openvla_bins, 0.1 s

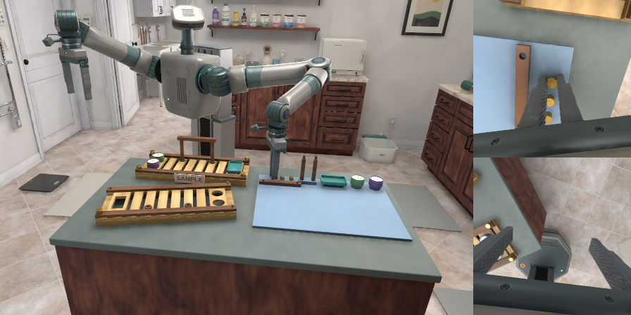R -602 -246 1312, -2 91 41, -75 -28 59, 128. L 147 69 1359, -2 91 41, -15 -40 90, 17. Base. Camera 636, 2 -91 -40

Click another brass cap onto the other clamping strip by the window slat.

128 128 128 128 128 128 255 124 122 124 128 128 128 0 128 128 128
